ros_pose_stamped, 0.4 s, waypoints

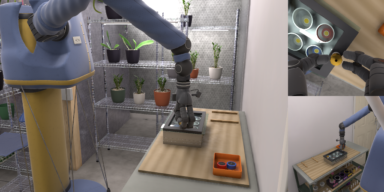R 785 -355 105, 0 0 -100, 42 -91 0, 33, tips 0 -29 158, 15 27 160, -15 27 160. Base. Camera 870 -1510 551, -21 94 -26, 98 22 -1
pose: {position: {x: 0.7853, y: -0.3552, z: 0.1048}, orientation: {x: 0.976, y: 0.216, z: 0.000, w: 0.002}}
gripper: {position: 0.0327}
thumb: {thumb_x: 0.0000, thumb_y: -0.0286, thumb_z: 0.1585}
index: {index_x: 0.0152, index_y: 0.0265, index_z: 0.1595}
middle: {middle_x: -0.0152, middle_y: 0.0268, middle_z: 0.1596}
base: {forward: 0.0000, left: 0.0000, turn_left: 0.000}

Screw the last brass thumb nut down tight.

pose: {position: {x: 0.7850, y: -0.3549, z: 0.1049}, orientation: {x: 0.977, y: 0.215, z: 0.000, w: 0.003}}
gripper: {position: 0.0253}
thumb: {thumb_x: 0.0000, thumb_y: -0.0243, thumb_z: 0.1575}
index: {index_x: 0.0152, index_y: 0.0236, index_z: 0.1593}
middle: {middle_x: -0.0152, middle_y: 0.0237, middle_z: 0.1593}
